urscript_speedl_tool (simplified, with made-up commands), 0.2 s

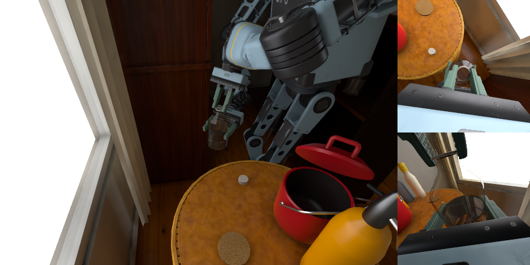R 64 485 600, -55 14 -82, -83 0 56, 79. L 74 385 613, -28 89 -37, -79 0 61, 29. Camera 1259, 0 63 78, 100 0 0

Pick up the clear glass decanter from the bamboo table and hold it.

right: speedl(in_tool([-0.001, 0.001, -0.004, 0.01, 0.00, -0.01]), a=5)
right: rq_move(95)
left: speedl(in_tool([0.000, 0.000, 0.000, 0.00, 0.00, 0.00]), a=5)
left: rq_move(255)
